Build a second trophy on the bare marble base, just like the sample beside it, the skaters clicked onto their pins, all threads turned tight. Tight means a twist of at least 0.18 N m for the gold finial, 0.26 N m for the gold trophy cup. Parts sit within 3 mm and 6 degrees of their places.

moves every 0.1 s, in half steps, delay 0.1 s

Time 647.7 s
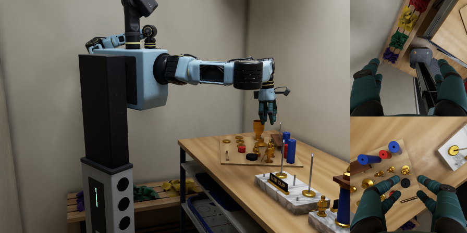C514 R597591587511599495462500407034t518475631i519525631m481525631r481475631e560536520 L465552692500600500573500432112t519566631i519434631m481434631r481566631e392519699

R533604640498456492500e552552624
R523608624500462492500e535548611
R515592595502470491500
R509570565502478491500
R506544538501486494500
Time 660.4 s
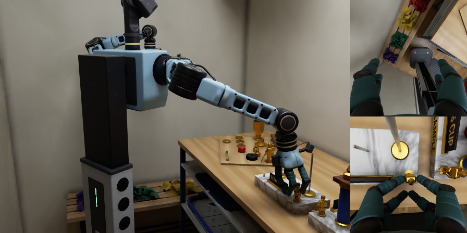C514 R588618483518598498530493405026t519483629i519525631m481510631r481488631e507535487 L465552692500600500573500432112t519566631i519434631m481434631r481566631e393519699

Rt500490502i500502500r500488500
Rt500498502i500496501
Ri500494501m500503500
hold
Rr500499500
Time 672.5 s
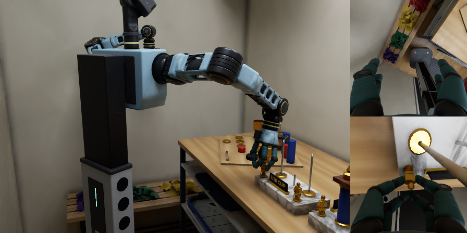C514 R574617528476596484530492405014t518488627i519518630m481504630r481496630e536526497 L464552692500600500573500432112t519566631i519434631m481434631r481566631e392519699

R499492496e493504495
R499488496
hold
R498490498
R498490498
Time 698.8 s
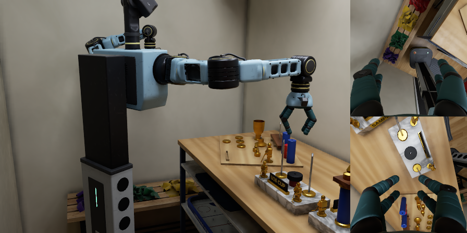C514 R606582532500600500401500511035t519475631i519526631m481526631r481474631e540531499 L465552692500600500573500432112t519566631i519434631m481434631r481566631e392519699

R545510662502476500500t500506498i500490497m500491498r500510497
R545534660502476500500t500514496i500480493m500481493r500520493
R542560657500476500500t500500501i500501501m500501501r500499501
R537586643500478498500t500496502m500505502r500494502
R533598624502480498500i500511504
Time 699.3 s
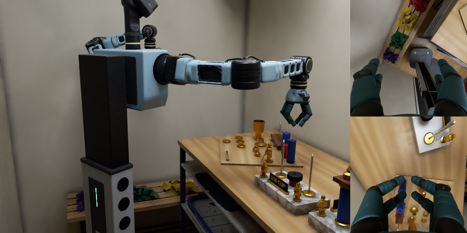C514 R616589565499600499400499494013t519484630i519513629m481514628r481487629e559535518 L465552692500600500573500432112t519566631i519434631m481434631r481566631e392519699

R525586591502486498500
R514564560502490498500
R506536531i500501500e515506532
hold
hold
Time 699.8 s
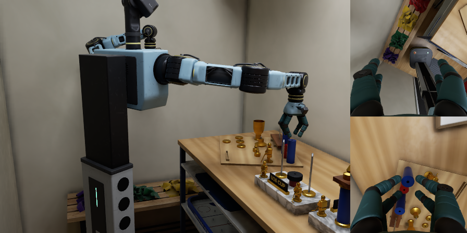C514 R620603580499600499401499486027t519478631i519522631m481522631r481478631e564539529 L465552692500600500573500432112t519566631i519434631m481434631r481566631e392519699

hold
hold
R500506500
R500516498
R498530498
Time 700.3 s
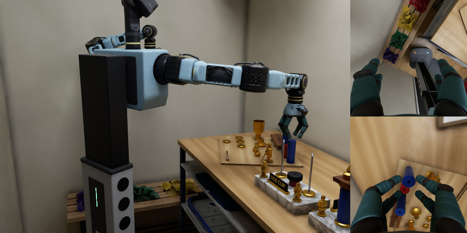C514 R621605581500600500401500485028t519478631i519522631m481522631r481478631e565539529 L465552692500600500573500432112t519566631i519434631m481434631r481566631e392519699

R498538498
R498538498
R498530498
R498518498
hold
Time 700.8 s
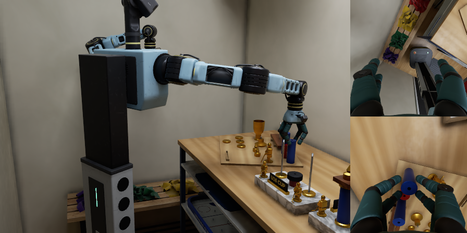C514 R621611581500600500401500485028t519478631i519522631m481522631r481478631e565541530 L465552692500600500573500432112t519566631i519434631m481434631r481566631e392519699

hold
Rt500505500i500494500m500495500r500505500
hold
Rt500505500r500505500
Rt500506500i500494500m500495500r500505500
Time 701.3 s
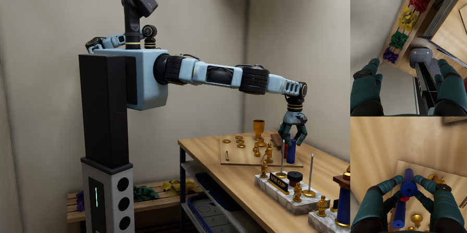C514 R621612581500600500401500485018t519483631i519517631m481518631r481482631e565541530 L465552692500600500573500432112t519566631i519434631m481434631r481566631e392519699

Rt500505500i500495500m500495500r500505500
Rt500504500m500495500r500505500
Rt500503498i500494498m500495498r500505498
Rt500506497i500490495m500491496r500509496
Rt500508496i500487494m500488495r500511495
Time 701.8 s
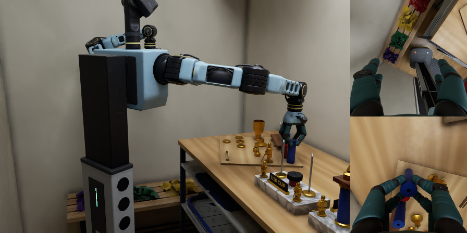C514 R621612581500600500401500485009t519487630i519512631m481513631r481487630e565541530 L465552692500600500573500432112t519566631i519434631m481434631r481566631e392519699

Rr500511495
hold
hold
R498482500
R498464498
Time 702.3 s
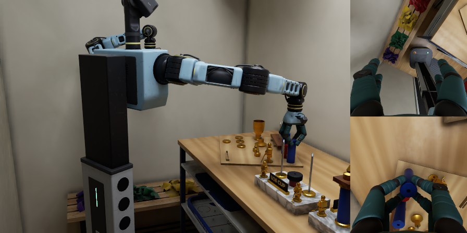C514 R621612581500600500401500485007t519488630i519511630m481512630r481488630e565541530 L465552692500600500573500432112t519566631i519434631m481434631r481566631e392519699

R496432493502502500500
R494408481502504500500
R489398457500510500500t500508497i500488495m500488495r500512495
R484404430500516500500i500487494
R478414394500524500500
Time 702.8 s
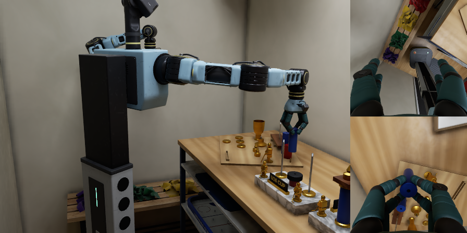C514 R620595575500600500401501490006t519488630i519511630m481512630r481488630e562536524 L465552692500600500573500432112t519566631i519434631m481434631r481566631e392519699

R475424368500530500500t499508497m500488494
R471430347498534502500
R469434339498536502500
R468434335498536502500e428488425
R468434335500538500500e430494435
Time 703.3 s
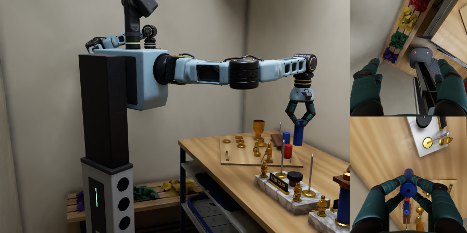C514 R615580545501600501401500513006t519488630i519511630m481512630r481488630e549532506 L465552692500600500573500432112t519566631i519434631m481434631r481566631e392519699

R468434335500538500500
R468436335498538502500
R468438335498538502500
R467444339498536502500e449478472
R470460355498532500500e452466477
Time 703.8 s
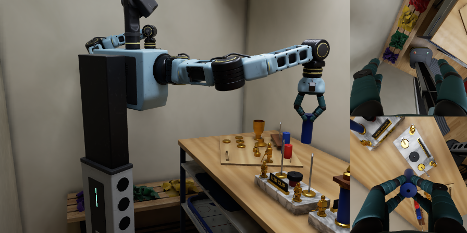C514 R609567512500600501408500539006t519488630i519511630m481512630r481488630e536530496 L465552692500600500573500432112t519566631i519434631m481434631r481566631e392519699

R475476377498528500500e464466485
R481496408498522500500
R487510437498514500500
R491514465498508500500
hold
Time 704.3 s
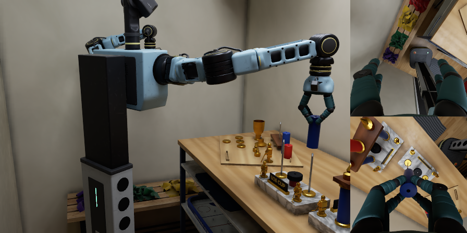C514 R605567493500600501414499552006t519488630i519511630m481512630r481488630e530526494 L465552692500600500573500432112t519566631i519434631m481434631r481566631e393519699

hold
hold
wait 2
R496502501500500498500
R496508501
R496514501
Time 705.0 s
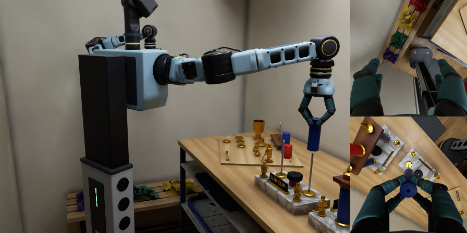C514 R605567493500600500415500552006t519488630i519511630m481512630r481488630e530526494 L465552692500600500573500432112t519566631i519434631m481434631r481566631e393519699

R496518501500500498500
R496518501
R496514501m500488495r500513494
hold
hold
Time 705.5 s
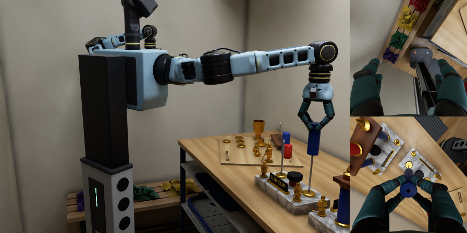C514 R605571493501600500415501552006t519488630i519511630m481512630r481488630e529526493 L465552692500600500573500432112t519566631i519434631m481434631r481566631e393519699

hold
hold
R498502498
R498506498
R496508501
hold
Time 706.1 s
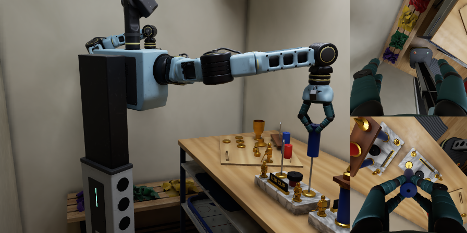C514 R605572493501600500415501552006t519488630i519511630m481512630r481489630e529527493 L465552692500600500573500432112t519566631i519434631m481434631r481566631e393519699

R494502499
hold
R497502496
hold
R502502498
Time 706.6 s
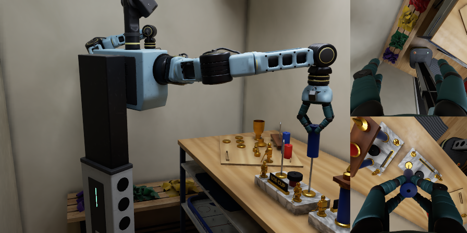C514 R605572493501600500415501552006t519488630i519511630m481512630r481489630e528527493 L465552692500600500573500432112t519566631i519434631m481434631r481566631e393519699

R500504500
R498512500
R496524501
R498544498
R500564498
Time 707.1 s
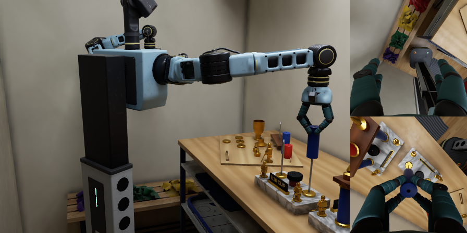C514 R605576493501600500415501552006t519489630i519511630m481512630r481489629e528527493 L465552692500600500573500432112t519566631i519434631m481434631r481566631e393519699

R500568498
R496570501e502518498
R496570501
R496570501
R496572501
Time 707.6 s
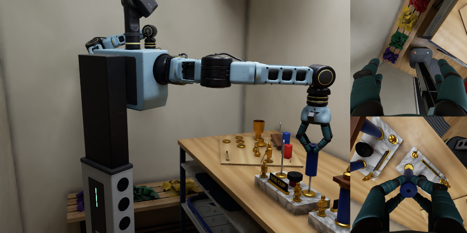C514 R605591493501600500415501552006t519489630i519511630m481512630r481489630e528530493 L465552692500600500573500432112t519566631i519434631m481434631r481566631e392519699

R496568501
R496558499
R496544499
R496526501
hold
